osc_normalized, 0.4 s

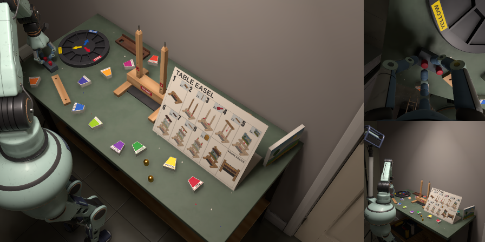R 326 423 49, 0 1 -100, -5 -100 -1, 30, tips 0 -23 147, 20 11 146, -20 12 146. Base. Camera -185 -900 1304, 43 39 -81, 67 -75 0

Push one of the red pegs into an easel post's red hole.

[0.000, 0.000, 0.000, 0.000, 0.000, 0.000, 0.88, 0.000, 0.060, 0.005, -0.053, -0.029, 0.000, 0.053, -0.033, 0.002, 0.000, 0.000, 0.000]
